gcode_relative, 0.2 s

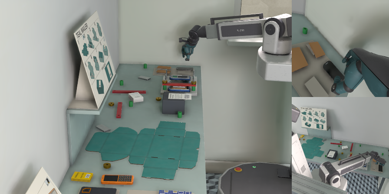R 564 -383 77, 7 3 -100, 38 -92 0, 26, tips 16 17 107, 16 79 105, 6 37 86, -9 31 78, -18 32 70. Base. Camera 271 2451 941, 17 -91 -37, -98 -19 0

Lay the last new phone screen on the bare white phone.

G91 G1 X0.0 Y-10.0 Z-19.6 A0.0 B-0.2 C-9.1 S25.2
